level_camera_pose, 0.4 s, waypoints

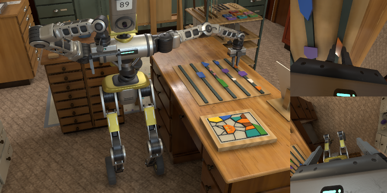R -203 579 1151, 0 100 0, -98 0 -22, 110. L 576 898 1767, 0 100 0, 98 0 18, 19. Base. Camera 931, -3 54 84, 100 5 0
R449645538500600500402500478110 L644725692500600500598500518019 B500500500

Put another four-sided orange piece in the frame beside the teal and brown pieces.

L641717680500600500600500502015
